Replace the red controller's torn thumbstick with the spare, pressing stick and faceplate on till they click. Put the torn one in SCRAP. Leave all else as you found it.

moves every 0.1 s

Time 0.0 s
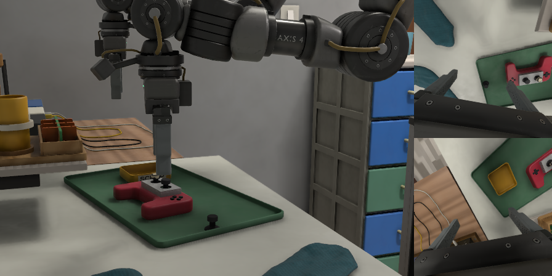C512 R448540554500600500512500401110e523499571 L482553447500600500488500599110e558510455

R500501500 L500501500
hold
Re498498496
hold
Re495495494
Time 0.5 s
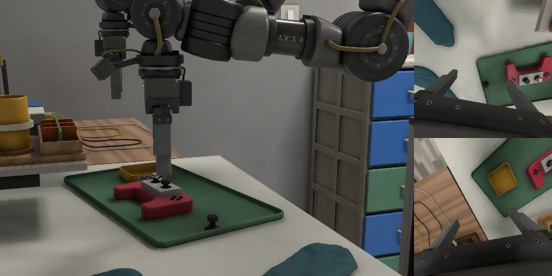C512 R448540554500600500512500401110e523499570 L482553447500600500488500599110e558510455

hold
Re493494493
Re491493493
Re491492494
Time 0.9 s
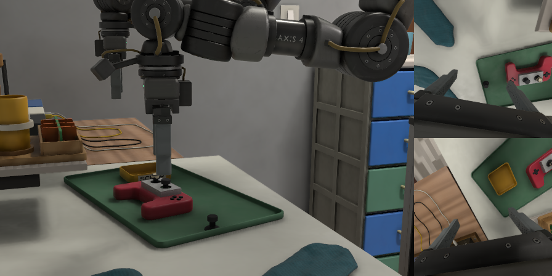C512 R448540554500600500512500401110e520496568 L482553447500600500488500599110e558510455

Re491491495
R501502498499502500500 L500501501500500500460
R502505494498507501500 L500502502500501500460
R505510487496515503500 L500502504500502500460
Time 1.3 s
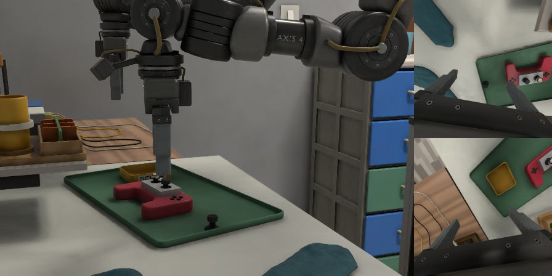C512 R449541553499600499507499400110e519495567 L482553447500600500488500599104e558510455

R509514479493523504500 L500502506500503500460
R511517473490530505500 L500503509500505500466
R512519471488533504500 L499504511500506500500
R513520470486534503500 L498505514500507500500
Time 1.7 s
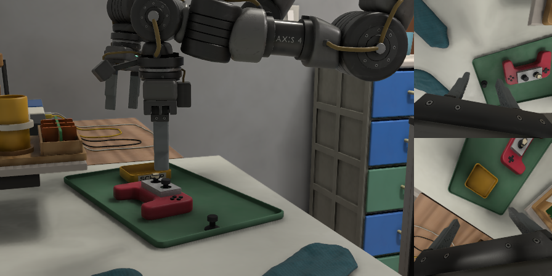C512 R453547543490599488467485407110e530502566 L481554451500600500495500600056e558510456

R513519470484534503500e530516498 L498505517500508500500
R513518470483534502500 L498506519500510500500
R513518470482533500500 L498506520500511500500
R514517469481532499500e531511499 L498506521500512500500
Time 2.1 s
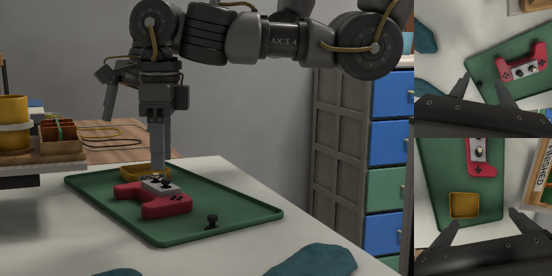C512 R458555530478593472428465441110e543509565 L481556458501600500509500600056e557510458

R515516469480531498500e530510502 L498507520500512500500
R515515470478530497500e529509504 L498507520501512500500
R516515470476529497500e530508502 L498507521501513501500
R516513470475527496500e529507502 L498506521500514500500
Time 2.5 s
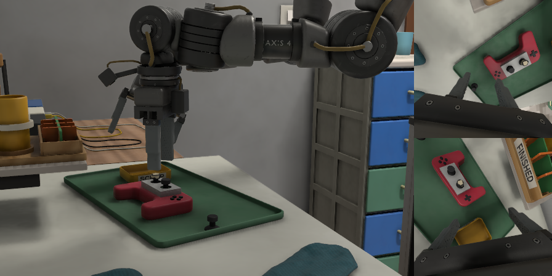C512 R465561517465583457410457492110e555512567 L480558467500600500528500596056e556509460

R517512470474526495500e526506504 L498507521500514500500
R517511470473524494500e525504502 L497506521500514500500
R518510471471522494500e524503500 L498506520500515500500
R519507471470520494500e523502499 L498507519500515500500
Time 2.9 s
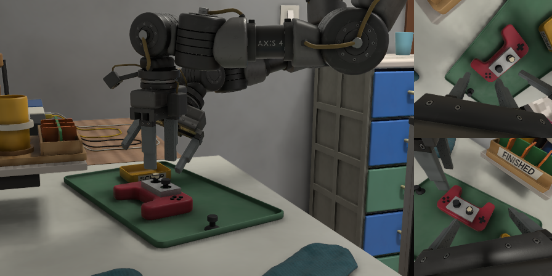C512 R471565505454568443412469535110e566514567 L479560475500600500545500589056e554508462

R519505473470516494500e518502502 L498507518500515500500
R516503478475512495500e513501501 L498506518501515500500
R512502486482508496500e509501501 L498506517501516500500
R506501492489505498500e505500501 L498505516500515501500
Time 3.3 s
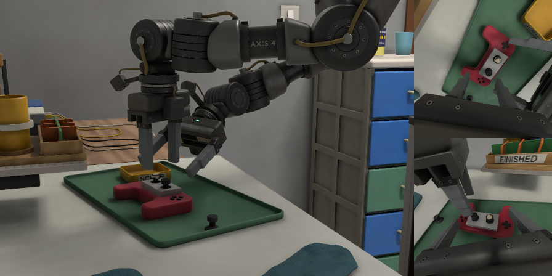C512 R479567494444546431422497562110e572515567 L478563484500600500567500574056e552507464

L499505514500514500500
L499505512500513500500
R500502500 L499504509500511500500
L499503507500509500500
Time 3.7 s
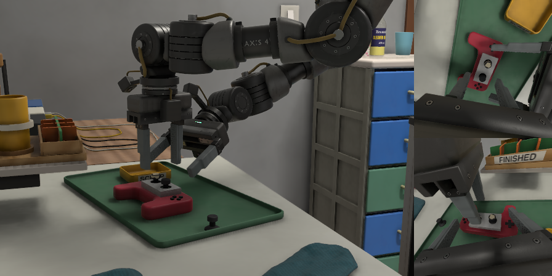C512 R479567493443543431423500564110e572515567 L478565489500600500579500562056e549506465

L499503506500507500500
L499503504500506500500
hold
L500501501501502500500
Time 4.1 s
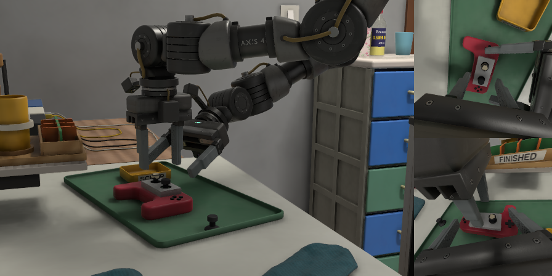C512 R479567493443544431423500564110e572515567 L478565491500600500585500553056e548505465

L500501501
L500501500500500500500
hold
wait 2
L500502500
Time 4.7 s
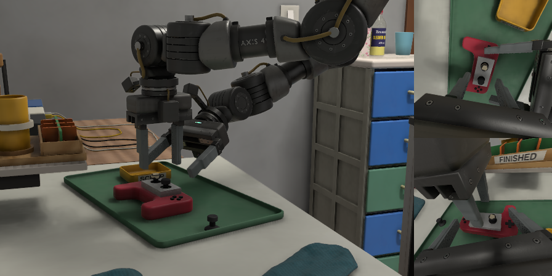C512 R479567493443544431423500564110e572515567 L478565491500600500585500552056e548505465

R500502500
L500502500
hold
hold
hold
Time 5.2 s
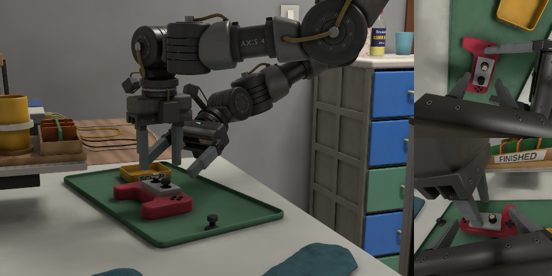C512 R479567493443544431423500564110e572515567 L478565491500600500585500552056e548505465

R497507496 L500505500
R495514493e487499499 L500509500
R494519492e483499499 L499516500
R494522494501500499500e482498498 L499521501
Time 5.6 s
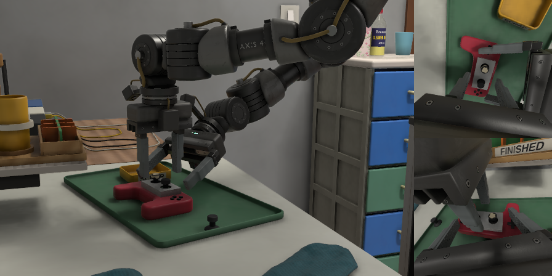C512 R477573491443544431423500564110e567514567 L478570491500600500585500552056e547505464

R497519496502500498500e486498498 L499519501
R499516499502500498500 L500515501
R502520502503500498500 L500512500
R504524503504500497500 L499509500
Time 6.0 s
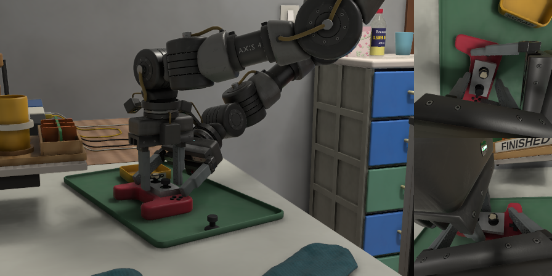C512 R476574489442543430423500564110e561513566 L478575491500600500585500552056e545504463

R503525504 L497506499
R503525505
hold
hold
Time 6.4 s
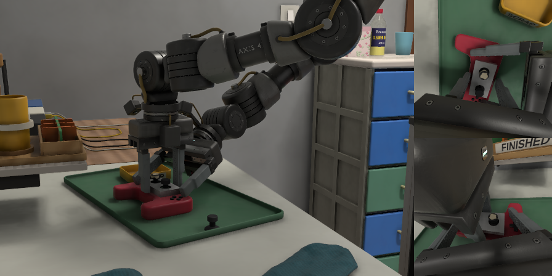C512 R476574489442542430423500564110e561513565 L478576491500600500585500552056e545504463

R504525505506500495500
hold
L496503500
L495504499
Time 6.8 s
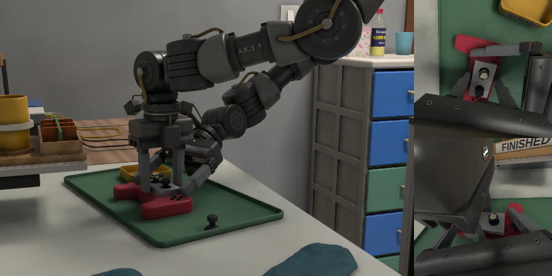C512 R476574489442542430423500563110e561513565 L478576491500600500585500552056e545504463

L495504499
hold
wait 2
L497503500500500500474
hold
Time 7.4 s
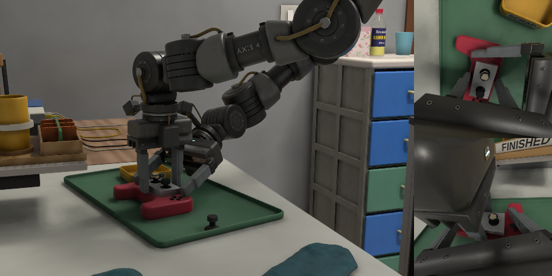C512 R476574489442542430423500563110e561513565 L477576491500600500585500552056e544503463

hold
hold
hold
hold
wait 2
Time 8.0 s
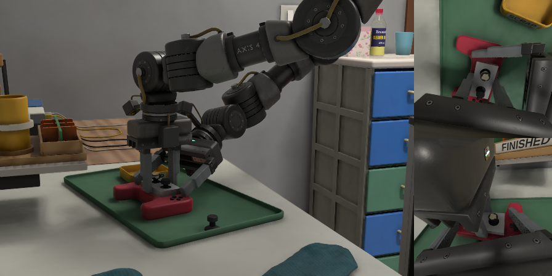C512 R476574489442542430423500563110e561513565 L477576491499600500585501553042e544503462

hold
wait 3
L498499500
L497496500
L497491500
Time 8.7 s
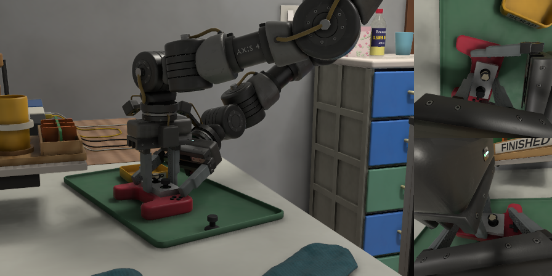C512 R475574489442541430423500563110e561513565 L477576491500600500585500553042e545504462

L497486500
L498482500
L499485497500500499500
L500490483
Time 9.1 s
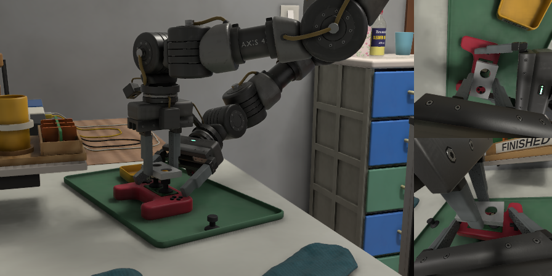C512 R476574489442542430423500563110e561513565 L478567490499600500585501552042e547505464

L503496468
L506499456
L508502452
L509504451
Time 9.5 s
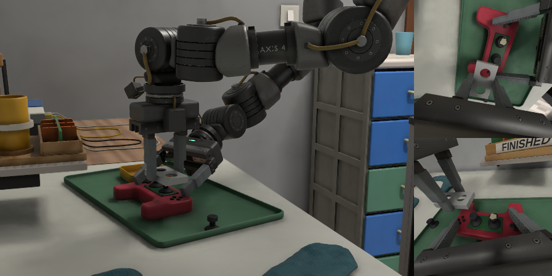C512 R476574489442542430423500563110e561513565 L481566474500600500585500552042e553508459

L508506453
L506517460
L503529471
L500537483
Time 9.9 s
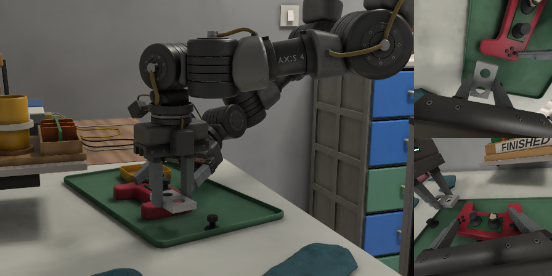C512 R476574489442542430423500563110e561513565 L485574456500600500585500552042e557510451

L498537494
L497528499
L497518500
L497509500
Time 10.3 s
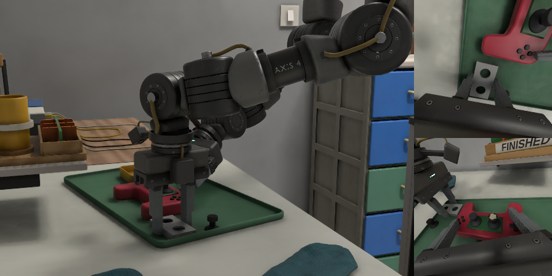C512 R476574489442542430423500563110e561513565 L485583456500600500585500552042e556509446

hold
L498506500
hold
L498506500500500499512
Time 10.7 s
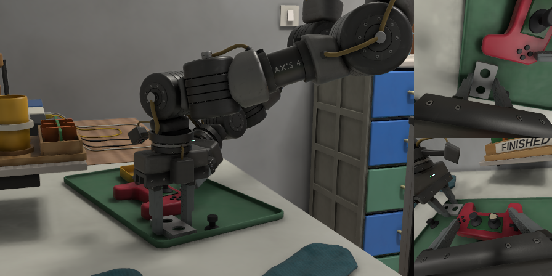C512 R476574489442542430423500563110e561513565 L485583456500600500585501552042e555509446

hold
hold
hold
hold
L499505501500500500500
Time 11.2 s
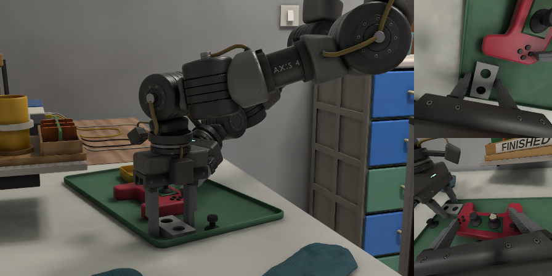C512 R476574489442542430423500563110e561513565 L485583456500600500585500552053e555508446

hold
hold
L499498501
L499488501
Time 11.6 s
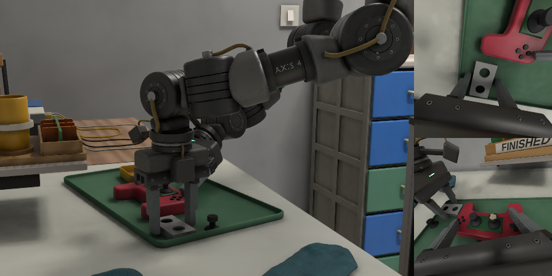C512 R476574489442542430423500563110e561513565 L485581456500600500585500552054e556509446

L496471501
L495462505
L491470521
L487485539
